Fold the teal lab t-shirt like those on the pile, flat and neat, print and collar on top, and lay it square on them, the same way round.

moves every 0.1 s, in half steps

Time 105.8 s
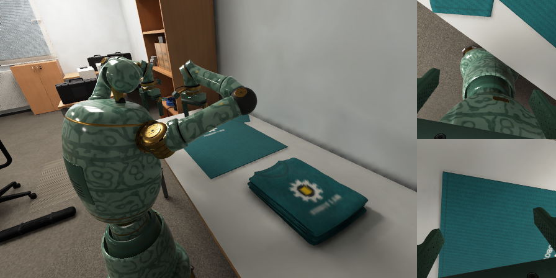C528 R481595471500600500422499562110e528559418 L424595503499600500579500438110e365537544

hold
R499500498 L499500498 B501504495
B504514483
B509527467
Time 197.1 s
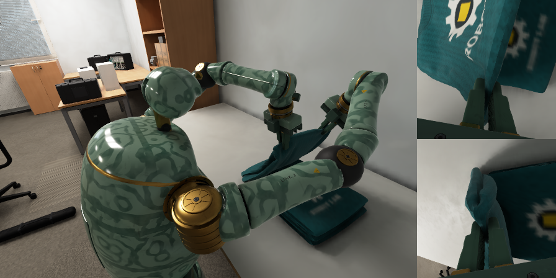C528 R601595421480586546542550424007e569575344 L559596399517598510549500413006e499540445

R514522480502502497500 L514518480499500502500
R514522480502502497500 L511518481499500502500
R509518484 L509516484499500502500
R507516488501502498500 L507512488499500502500
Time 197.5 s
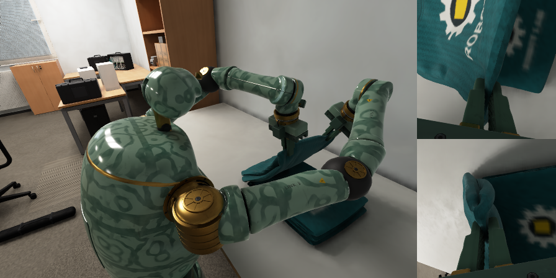C528 R603600418482586547542550424007e571579339 L562600395516598509549501413006e502544441

R503510490 L506508490
R502506492e501516494 L502506492
R500502496501500498500 L500502496498500499500
R500502500
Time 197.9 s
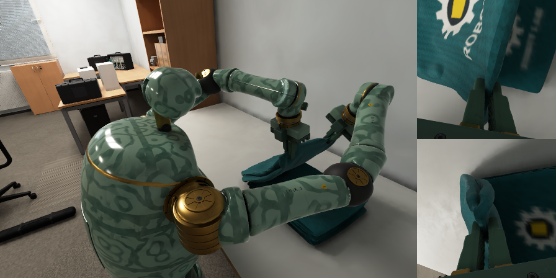C528 R604601417483586548542550424007e571582337 L563601394515598509549500413006e503545439

hold
hold
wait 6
R497498501 L497500501
R496498503 L495500504 B500498500
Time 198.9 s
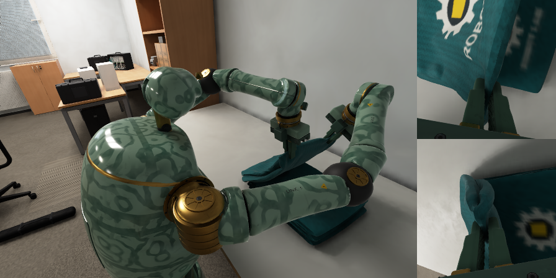C528 R604601417484586548542550424007e571582337 L563601394515598508549500413006e503545440

R494498506 L496498507 B500496500
R493498508 L496498507 B500495500
R494498510 L492498509 B500494500
R492498514 L490498513 B500493500
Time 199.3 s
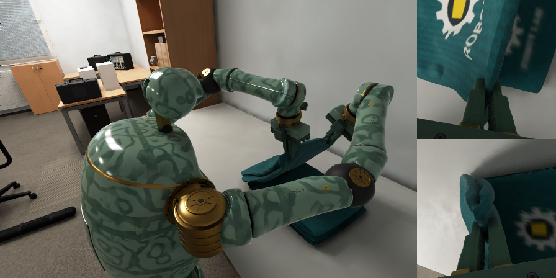C528 R604601417484586548542550424007e572582337 L563601394515598508549500413006e503545440

R489498515 L489498515 B501492500
R489498515 L489498515 B501490500
R487498518 L487498518 B500489500
R486498520 L486498520 B500488500
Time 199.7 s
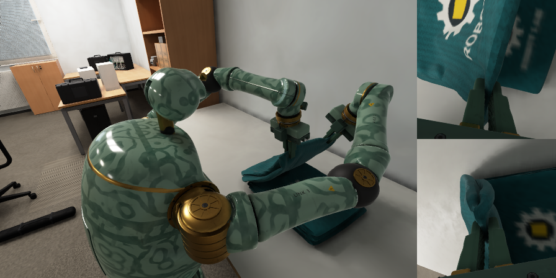C528 R604601417483586548542550424007e574582336 L563601394516598508549500413006e503544441

R485496522 L484498521 B500487500
R486498524 L485498523 B501486500
R485500523 L484500525 B501485500
R483498527 L484498525 B501485500
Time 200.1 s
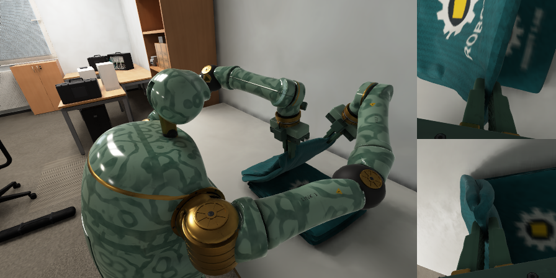C528 R604601417484586548542550424007e576581334 L563601394516598508549500413006e504543442

R483498527 L483498527 B500484500
R482496529 L482498529 B500483500
R482498529 L482498529 B500483500
R482498529 L482498529 B501483500
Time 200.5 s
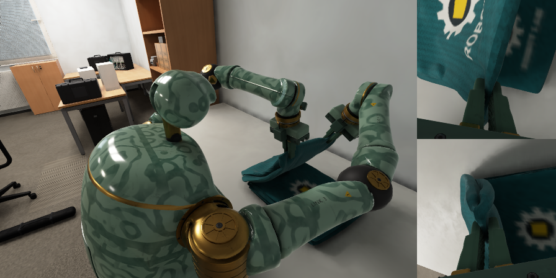C528 R604601417484586548542550424007e578581333 L563601394516598508549500413006e504542442

R481498530 L482498529 B501483500
R482498529 L482498529 B501483500
R482498529 L482498529 B500483500
R483498530 L481498530 B500482500
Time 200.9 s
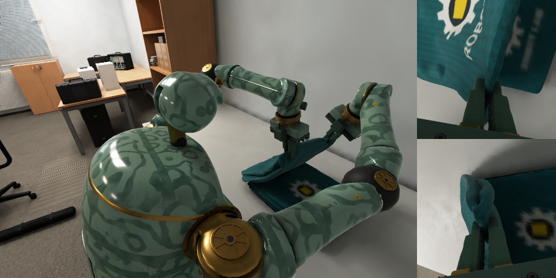C528 R604601417484586547542550424007e579580332 L563601394516598508549500413006e504542442

R482498529 L481498530 B501482500
R483498527 L483498527 B501483500
R484500528502500501500 L483500527 B501484500
R482498529 L483498527 B500484500
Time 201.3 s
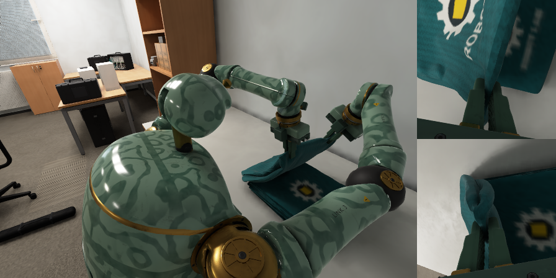C528 R604601417483586547542550424007e581579331 L563601394516598508549500413006e504541441

R483496527 L483498527 B500485500
R485496523 L483498522 B500486500
R486498524 L485498523 B501486500
R486498522 L486500522 B501487500
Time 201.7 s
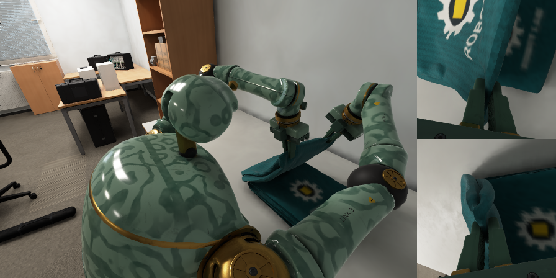C528 R604601417483586548542550424007e581578330 L563601394516598508549500413006e503542440

R487498518 L487498518 B500488500
R487498518 L487498518 B500489500
R488498516 L488498516 B500491500
R492498514 L490498513 B501492500
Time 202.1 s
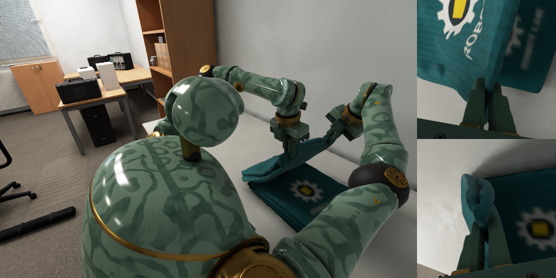C528 R604601417483586548542550424007e581577330 L563601394516598508549500413006e502542440

R493500512 L491498511 B501493500
R492498509 L493498508 B500494500
R494498506 L494498506 B500495500
R495496504 L494498506
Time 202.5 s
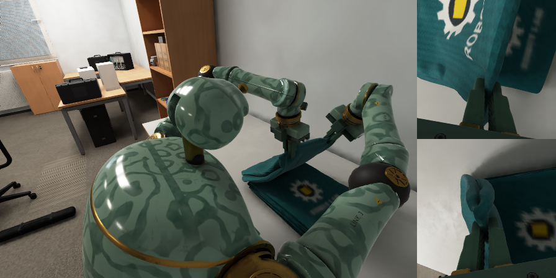C528 R604601417483586548542550424007e581577329 L563601394515598508549500413006e502542439

R498498503 B500498500
hold
hold
hold
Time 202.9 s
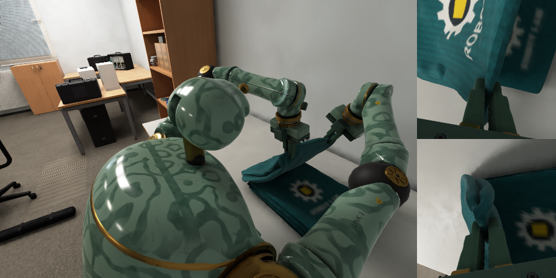C528 R604601417483586548542550424007e581577329 L563601394515598508549500413006e502542439

hold
hold
hold
R500502496 L500502496502500501500
R505506491500500500500 L503506490503500502500
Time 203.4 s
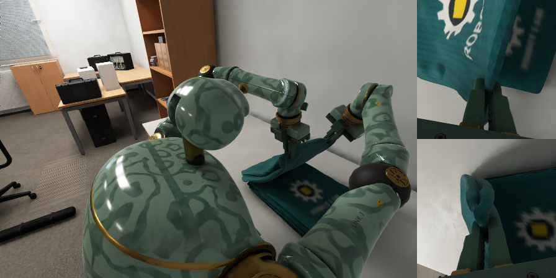C528 R604602417483586548542550424007e581577329 L563602394515598509549501413006e502542439

R508510486499500502500 L506512485504500505500
R509514480498498503500 L508514482506500506500
R510518478 L508518477506500506500
R511520476499498502500 L509520475506500506500
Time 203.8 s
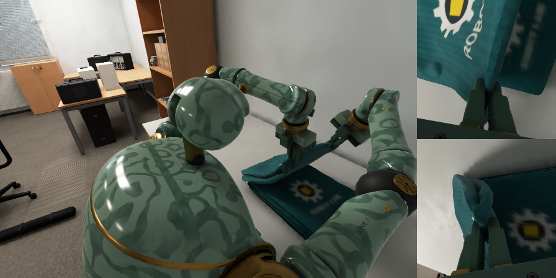C528 R607605413481586547542550424007e583579326 L565605390511599513549506413006e507542434

R511522476499498502500 L511522476508500507500
R509522475498498503500 L511522476509500505500
R511522476 L512522475509500505500
R511520476499498502500 L511520476506500506500
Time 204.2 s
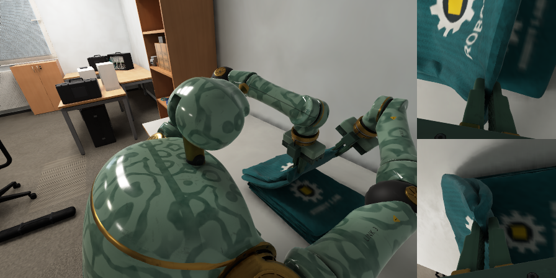C528 R609610408479587546542550424007e586583322 L568610385506598519548514413006e514543426

R511522476499498502500 L509520475506500506500
R510522478 L508522477508500507500
R511522476499500502500 L510522478508500507500
R511522476 L511522476506500506500
